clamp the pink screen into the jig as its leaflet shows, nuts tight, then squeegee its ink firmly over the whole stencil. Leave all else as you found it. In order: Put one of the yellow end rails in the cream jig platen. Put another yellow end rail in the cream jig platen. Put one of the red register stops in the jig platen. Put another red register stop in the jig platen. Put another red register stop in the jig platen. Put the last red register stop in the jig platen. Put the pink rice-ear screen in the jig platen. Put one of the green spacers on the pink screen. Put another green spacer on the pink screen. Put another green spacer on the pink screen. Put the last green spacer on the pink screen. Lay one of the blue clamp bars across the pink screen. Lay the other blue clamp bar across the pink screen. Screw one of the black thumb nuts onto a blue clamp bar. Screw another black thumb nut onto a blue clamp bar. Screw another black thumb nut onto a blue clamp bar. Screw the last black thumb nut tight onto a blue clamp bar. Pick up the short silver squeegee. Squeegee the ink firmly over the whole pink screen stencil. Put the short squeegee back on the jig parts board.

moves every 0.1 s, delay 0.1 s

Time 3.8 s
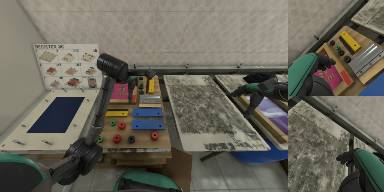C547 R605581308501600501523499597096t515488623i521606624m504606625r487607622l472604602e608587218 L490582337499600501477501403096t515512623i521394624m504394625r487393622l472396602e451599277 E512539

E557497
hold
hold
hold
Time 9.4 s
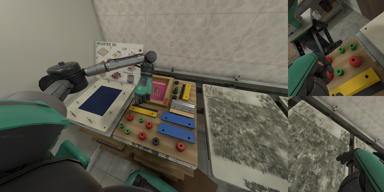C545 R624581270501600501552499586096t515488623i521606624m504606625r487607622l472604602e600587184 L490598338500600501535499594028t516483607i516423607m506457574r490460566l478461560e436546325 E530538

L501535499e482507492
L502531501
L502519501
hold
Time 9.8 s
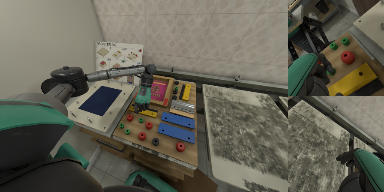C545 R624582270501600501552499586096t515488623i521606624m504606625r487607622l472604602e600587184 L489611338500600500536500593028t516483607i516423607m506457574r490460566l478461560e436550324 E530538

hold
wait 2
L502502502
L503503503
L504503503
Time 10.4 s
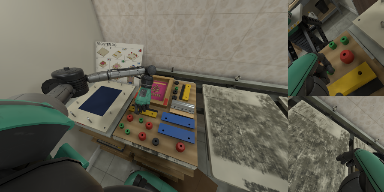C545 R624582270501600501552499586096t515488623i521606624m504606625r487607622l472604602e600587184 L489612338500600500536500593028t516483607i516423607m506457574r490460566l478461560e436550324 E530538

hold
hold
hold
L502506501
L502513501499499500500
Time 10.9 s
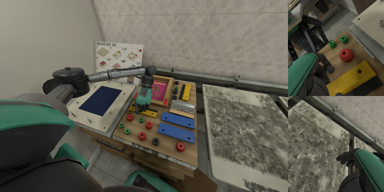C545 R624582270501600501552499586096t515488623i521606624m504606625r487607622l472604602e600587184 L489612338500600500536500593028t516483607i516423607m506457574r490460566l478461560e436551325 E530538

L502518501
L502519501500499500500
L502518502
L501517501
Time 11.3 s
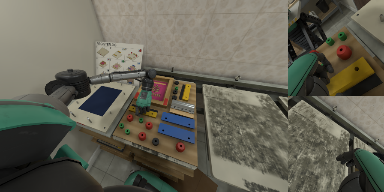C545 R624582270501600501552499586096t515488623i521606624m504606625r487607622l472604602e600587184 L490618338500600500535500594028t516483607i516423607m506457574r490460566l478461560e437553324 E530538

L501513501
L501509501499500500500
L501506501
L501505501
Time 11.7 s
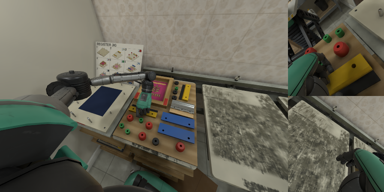C545 R624582271501600501552499586096t515488623i521606624m504606625r487607622l472604602e600587184 L490620339501600501535499594027t516482606i516423607m506457574r490460566l478461560e437554325 E530538

L501504500t500502500
hold
hold
hold
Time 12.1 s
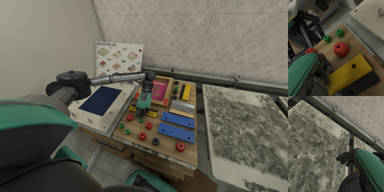C545 R624582270501600501552499586096t515488623i521606624m504606625r487607622l472604602e600587184 L490620338501600500535500594028t516483606i516423607m506457574r490460566l478461560e437554324 E530538

L502501501500500500500t500497500i500503500
L502503501t500495500i500505500
L501504502
L501504501499500501500t501497500i501505500
Lt501497500i500499500
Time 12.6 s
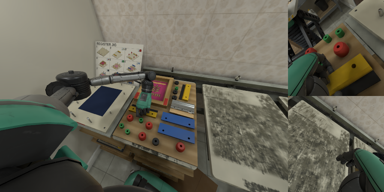C545 R624582270501600501552499586096t515488623i521606624m504606625r487607622l472604602e600587184 L490620338501600501535499594023t516480606i517427607m506457574r490460566l478461560e437554324 E530538

Li500499500
Lt500502500i500501500
Lt500498500i501506499m500500499r500500499l501500499
Lt501494499i502510497m500500497r500500497l501500497
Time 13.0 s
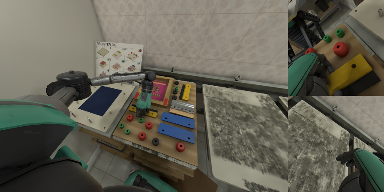C545 R624582270501600501552499586096t515488623i521606624m504606625r487607622l472604602e600587184 L490620338500600500535500594021t516478606i517428607m506457574r490460566l478461559e437554324 E530538

Lt501490498i502512496
L502501502m500500497r500500497l501500497
L502491502t501488497i502512495m500500497r500500497
L502480502m500500497l501500498
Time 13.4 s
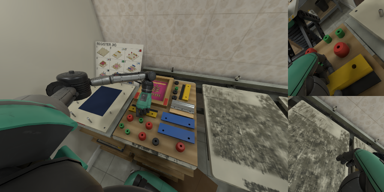C545 R624582270501600501552499586096t515488623i521606624m504606625r487607622l472604602e600587184 L490620338500600500535500594020t516478606i517430607m506456571r490460562l479461556e437554324 E530538

L502471502m500500497r500500497l500500498
L501468502500499500500i501512496m500500497l500500498
L499465504500496500500
L496466509500490500500m500500497r500499498l500499498
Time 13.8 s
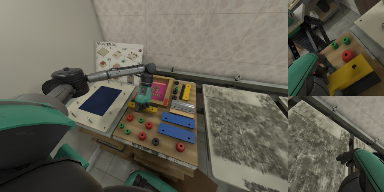C545 R624582270501600501552499586096t515488623i521606624m504606625r487607622l472604602e600587184 L489608338501600500534500594020t517478607i517430608m506456567r490460559l479460554e436551324 E530538

L490475517500479500500
L483486525500469500500e460487485
L479495529500462500500m500499498r500499499l500499499e457489482
L478499530500460500500e459492481
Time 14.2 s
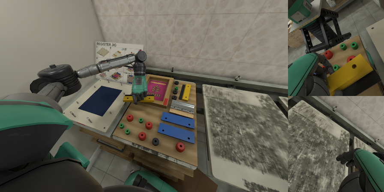C545 R624582270501600501552499586096t515488623i521606624m504606625r487607622l472604602e599587184 L484598345501600501502499600020t517478607i517430608m506456564r490459558l479459552e429547323 E530538

L478502529500460500500e460493479
L478501530500461500500r499499499
L478502529500461500500
L478502529501461500500
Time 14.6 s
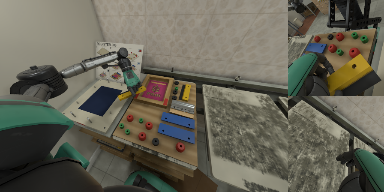C545 R624582271501600501552499586096t515488623i521606624m504606625r487607622l472604602e600587184 L475598357501600500448500585020t517478607i517430608m506455563r490458557l478459551e419544319 E530538

L478501529501460500500
L478501530501460500500
L479501530501460500500
L479502529501461500500
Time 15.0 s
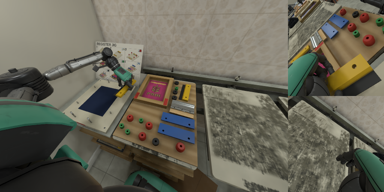C545 R624582270501600501552499586096t515488623i521606624m504606625r487607622l472604602e600587184 L465598370501600502410500544020t517478607i517430608m506455563r490458556l478459551e410543313 E530538

L479502528501461501500
L479502528501461501500
L479502529500460501500
L479502529500460501500
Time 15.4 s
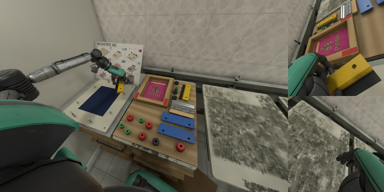C545 R624582270501600501552499586096t515488623i521606624m504606625r487607622l472604602e600587184 L455598382500600503401500490020t517478607i517430608m506455563r490458556l478459551e404540307 E530538

L479502529501461501500
L480502528501461501500
L480502528500460502500
L481503528500461502500
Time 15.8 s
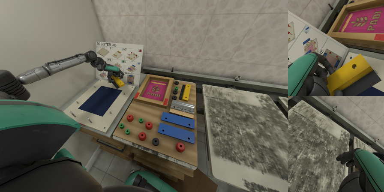C545 R624582270501600501552499586096t515488623i521606624m504606625r487607622l472604602e600587184 L446598394499600503421501438020t517478607i517430608m506455563r490458556l478459551e400539303 E530538

L482504527500463502500
L484507524500467502500
L491516516500478502500
L498522507500489501500
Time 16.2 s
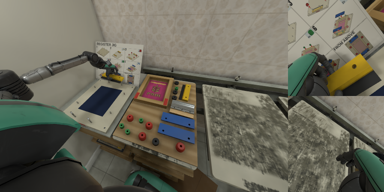C545 R624582270501600501552499586096t515488623i521606624m504606625r487607622l472604602e600587184 L437599404497600501460500408020t517478607i517430608m506455563r490458556l478459551e401539305 E530538

L502518501500496501500
L503508500
hold
hold
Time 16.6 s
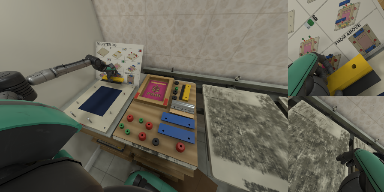C545 R624582270501600501552499586096t515488623i521606624m504606625r487607622l472604602e600587184 L436605406497600502466500406020t517478607i517430608m506455563r490458556l478459551e402541306 E530538

hold
hold
L504502498
L504501497t500488495i502511496r500499499
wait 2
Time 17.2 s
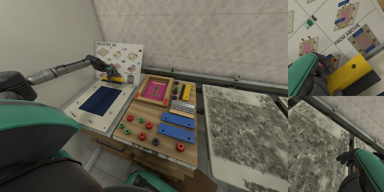C545 R624582270501600501552499586096t515488623i521606624m504606625r487607622l472604602e600587184 L437605405496600502466500406020t517478607i517430608m506455563r490458556l478459551e402541306 E530538

hold
L503497503498501500500
L504493506497503499500
L504494506
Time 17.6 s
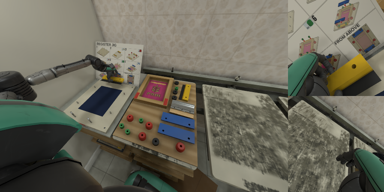C545 R624582270501600501552499586096t515488623i521606624m504606625r487607622l472604602e600587184 L436604405496600501465500406020t517478607i517430608m506455563r490457556l478459551e403541306 E530538

hold
L503501499
hold
L503502499499500500500
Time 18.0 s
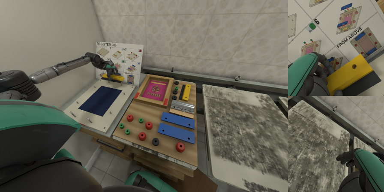C545 R624582270501600501552499586096t515488623i521606624m504606625r487607622l472604602e600587184 L437602407497600500464499407020t517478607i517430608m506455563r490457556l478459551e404541307 E530538

L503504499
L503506498499500499500
L502506498
L502505498
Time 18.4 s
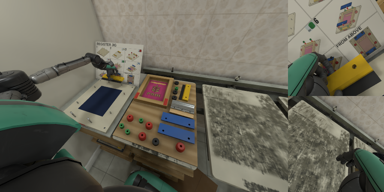C545 R624582270501600501552499586096t515488623i521606624m504606625r487607622l472604602e600587184 L437603407498600499464498407020t517478607i517430608m506455563r490457556l478459551e404541307 E530538

L503505499
L503506499
L504507499
L503508499
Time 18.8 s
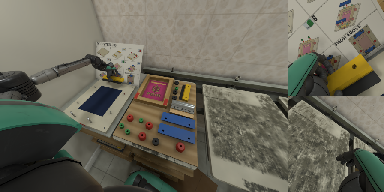C545 R624582270501600501552499586096t515488623i521606624m504606625r487607622l472604602e600587184 L437605407498600499464499407020t517478607i517430608m506455563r490457556l478459551e404542307 E530538

L503508499
L503507499
L504507498
L504507498
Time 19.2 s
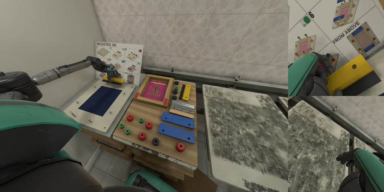C545 R624582270501600501552499586096t515488623i521606624m504606625r487607622l472604602e600587184 L436608407498600499464499407020t517478607i517430608m506455563r490457556l478459551e404542308 E530538

L503508498499500499500
L503508499
L503507499
L504507499
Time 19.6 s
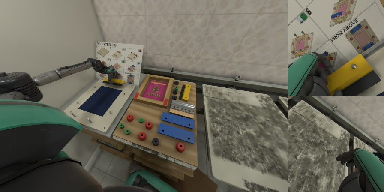C545 R624582270501600501552499586096t515488623i521606624m504606625r487607622l472604602e600587184 L436610407499600499464498407020t517477607i517430608m506455563r490457556l478459551e405543308 E530538

L504507498
L504508498
L503507498
L503507498
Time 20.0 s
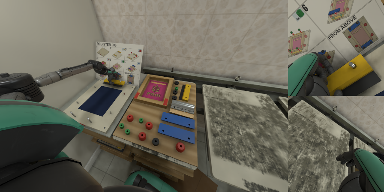C545 R624582270501600501552499586096t515488623i521606624m504606625r487607622l472604602e600587184 L437613406499600499464499407020t517477607i517430608m506455563r490457556l478459551e405544308 E530538

L503507498
L504507498
L504508498
L504508498
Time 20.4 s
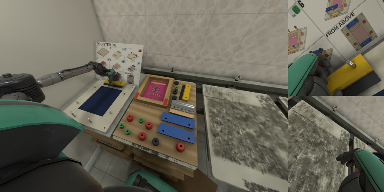C545 R624582270501600501552499586096t515488623i521606624m504606625r487607622l472604602e600587184 L437615406499600499464499407020t516477607i517430608m506455563r490457556l478459551e405544308 E530538

L504507498
L504505498
hold
hold
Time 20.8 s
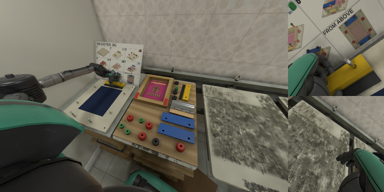C545 R624582270501600501552499586096t515488623i521606624m504606625r487607622l472604602e600587184 L437617407499600499464499407020t516477607i517430608m506455563r490457556l478459551e406545309 E530538

Lt500494497i501506498
Lt501500500i500501500
Lt500501500i500499500
Lt500502500i500498500
Lt500503500i500498500
Lt500504500i500498500
Lt498506501i499494500m500501504r500500503l500501502
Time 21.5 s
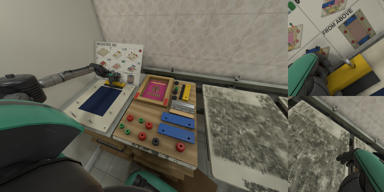C545 R624582270501600501552499586096t515488623i521606624m504606625r487607622l472604602e600587184 L437617406499600499464499407024t516480606i517427608m506455563r490457556l478459551e406545309 E530538

Lt498506500i499494499m500502507r500501504l501502505
Lt499504500m500502507r500502507l500501504
Lt500503500i500500499m500500506
L503496499i500501500m500499505r500499503l500500502
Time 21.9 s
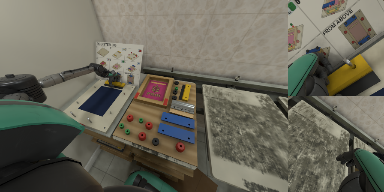C545 R624582271501600501552499586096t515488623i521606624m504606625r487607622l472604602e600587184 L437617406499600499464499407030t515485607i516421607m506458570r490459562l478460555e406545309 E530538

L503483499t501501500r500500502
L503468500500500500500t501499499r500500502
L504458500t501497499l501500502
L508456498500493500500
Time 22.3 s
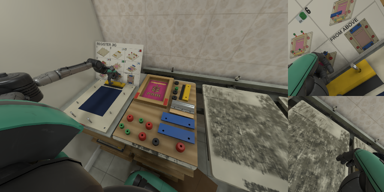C545 R624582270501600501552499586096t515488623i521606624m504606625r487607622l472604602e600587184 L436608407499600499464499407031t516485607i516422607m506457574r490459565l478460557e405543308 E530538

L515458496500483500500r500501501
L522468493499472501500l500500501
L528482491499463501500l500501501
L531492491500458501500
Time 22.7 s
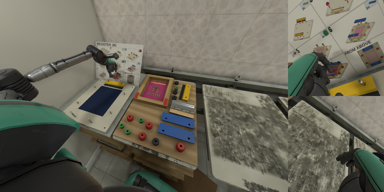C545 R624582271501600501552499586096t515488623i521606624m504606625r487607622l472604602e600587184 L442592404500600499491499400029t516483607i516423607m506456574r490460566l479460559e403540307 E530538

L533496491500456501500
L533497491500456501500e520504517
L532497491500456501500
L532496492499456501500
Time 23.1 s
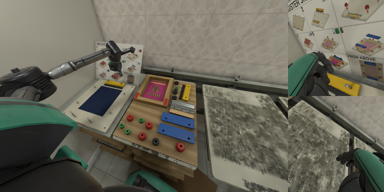C545 R624582271501600501552499586096t515488623i521606624m504606625r487607622l472604602e600587184 L454589400501600500550500413029t516483607i516423607m506456574r490460566l478461560e412543314 E530538

L532498491499456501500
L532498492499458502500
L530498492499460502500e535501514
L526499493499466501500e526491510
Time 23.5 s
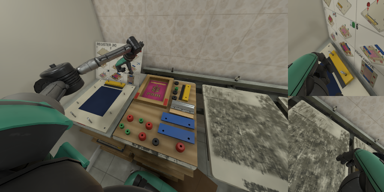C545 R624582271501600501552499586096t515488623i521606624m504606625r487607622l472604602e599587184 L466587396501600501590500457029t516483607i516423607m506456574r490460566l478461560e432546324 E530538

L520499495499474501500e514481506
L512499498499483501500e501480502
L506501500
hold
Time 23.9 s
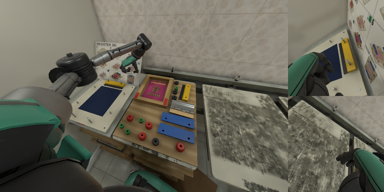C545 R624582270501600501552499586096t515488623i521606624m504606625r487607622l472604602e599587184 L472586393500600500599500489029t516483607i516423607m506456574r490460566l478461560e446540328 E530538

hold
hold
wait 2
L502501504
hold
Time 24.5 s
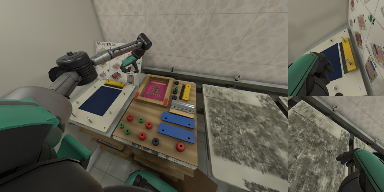C545 R624582270501600501552499586096t515488623i521606624m504606625r487607622l472604602e600587184 L472586393500600500599500489029t516483607i516423607m506456574r490460566l478461560e447539328 E530538

hold
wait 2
B502493492
B506481476
L505501502500500500500 B509465458
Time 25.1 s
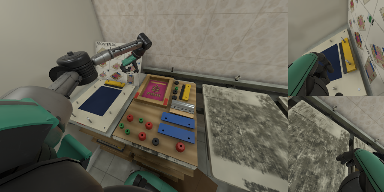C545 R624581270501600500552499586096t515488623i521606624m504606625r487607622l472604602e600587183 L472586394500600500599500489029t516483607i516423607m506456574r490460566l478461560e448539328 E530538

B512453444
L509500500 B513444435
B514442431
B512442432
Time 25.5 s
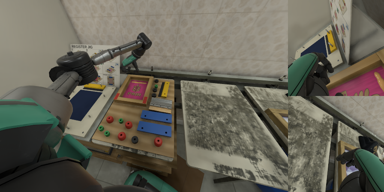C545 R624582271501600501552499586096t515488623i521606624m504606625r487607622l472604602e599587184 L472585394500600500599500489029t516483607i516423607m506456574r490460566l478461560e446540329 E530538

B511447441
L492515518 B509464456
R492500513 L493513517 B506481475
L495506511
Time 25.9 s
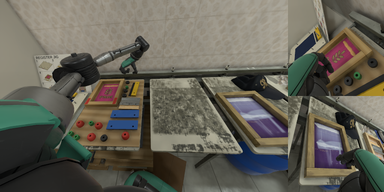C544 R620584277501600501552499585096t515488623i521606624m504606625r487607622l472604602e596587195 L468586400499600500599501488029t516483607i516423607m506456574r490460566l478461560e444542336 E530538

L495501507
hold
L497504509
L498505510500497500500
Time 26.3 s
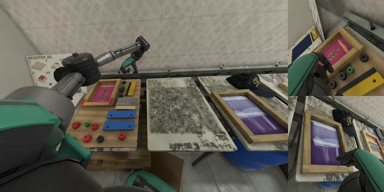C544 R620583277501600501552499586096t515488623i521606624m504606625r487607622l472604602e598587195 L469586400500600501599500487029t516483607i516423607m506456574r490460566l478461560e447542336 E530538

R503502504 L497503510
L495502509499497500500
L494502508499497499500
hold
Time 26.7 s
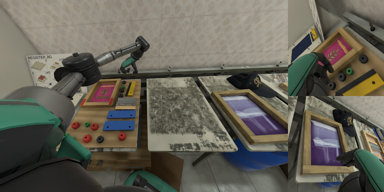C544 R620583277501600500552499586096t515488623i521606624m504606625r487607622l472604602e597587194 L469587401500600501599500488029t516483607i516423607m506456574r490460566l478461560e446542335 E530538

hold
R501502503500500500500 E502500
E516492
E541480
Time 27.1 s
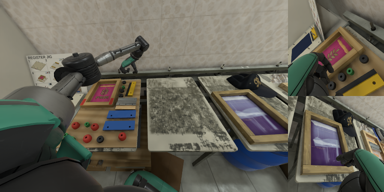C544 R620583277502600500552499585096t515488623i521606624m504606625r487607622l472604602e597587194 L469587401500600500599500488029t516483607i516423607m506456574r490460566l478461560e447542336 E530538

R501500503 L497503508 E564468
E572464
E556472
hold
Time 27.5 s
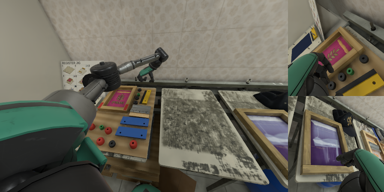C537 R627585250502600500568499573096t515488623i521606624m504606625r487607622l472604602e588589174 L504589402500600500595500469029t516483607i516423607m506456574r490460566l478461560e469544342 E541532

L499503508
hold
hold
hold
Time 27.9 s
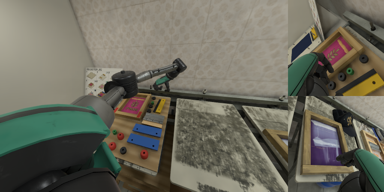C533 R629587234502600500576499565096t515488623i521606624m504606625r487607622l472604602e581591163 L523590399500600500591500458029t516483607i516423607m506456574r490460566l478461560e482545344 E548529

hold
L497512509
L495522510
L494530511499497500500
L495533511
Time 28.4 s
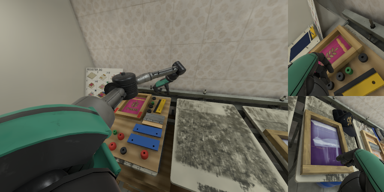C533 R629587234502600500576499565096t515488623i521606624m504606625r487607622l472604602e581591163 L522595400500600500591500458029t516483607i516423607m506456574r490460566l478461560e481547344 E548529

L496534510
L496533510500496501500
L495532511
L495533511
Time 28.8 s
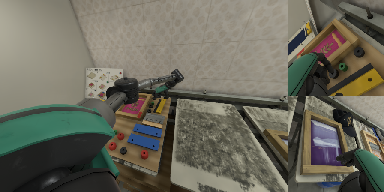C533 R629587234502600500576499565096t515488623i521606624m504606625r487607622l472604602e581591163 L522607400500600500591500458029t516483607i516423607m506456574r490460566l478461560e482552343 E548529

L494532512
L493528513
L493518513500495501500
L493509513
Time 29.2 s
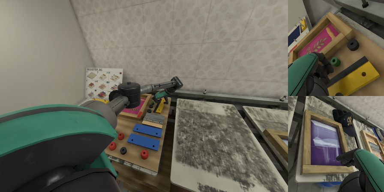C533 R629587234502600500576499565096t515488623i521606624m504606625r487607622l472604602e581591163 L522618400500600500591500458029t516483607i516423607m506456574r490460566l478461560e484557342 E548529

hold
hold
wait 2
L492506514
L491506514
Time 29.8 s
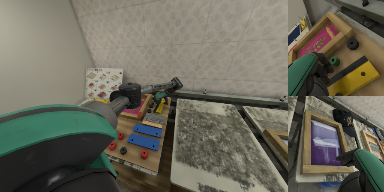C533 R629587234502600500576499565096t515488623i521606624m504606625r487607622l472604602e581591163 L522618400500600500591500458029t516483607i516423607m506456574r490460566l478461560e484557341 E548529

hold
hold
hold
L497504508e468490508
L499503504500496500500
